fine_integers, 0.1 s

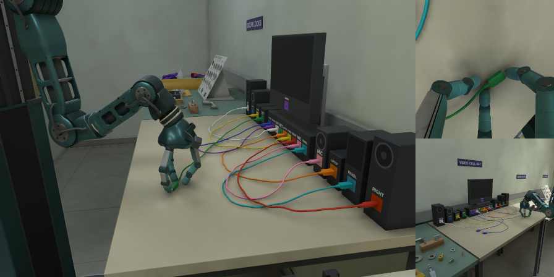R 427 -1 866, -2 -9 -100, -94 -32 5, 38, tips 0 -18 152, 40 23 153, -15 9 153. Base. Camera 694 -684 1210, -25 92 -30, 97 25 -3
42663,-76,86650,24892,-17730,490,3766,0,-1759,15235,4048,2337,15251,-1477,853,15257,0,0,0

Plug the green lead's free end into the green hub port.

42663,-68,86487,24935,-17717,440,2662,0,-956,15238,3803,2240,15204,-879,554,15259,20,0,0
